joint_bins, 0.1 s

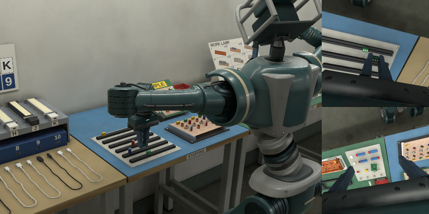R joints 129 76 -93 120 -63 115 -130, 311 -332 309, 0 0 -100, 0 100 0, 110. L joints 104 72 -116 125 -95 77 -127, 355 298 63, 0 1 -100, 0 100 1, 15. Torso joints 352. Base. Camera -688 1099 732, 71 -60 -37, -64 -77 3

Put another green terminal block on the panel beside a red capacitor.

128 128 128 128 128 128 128 255 125 114 132 129 129 127 143 28 128 128 128 128
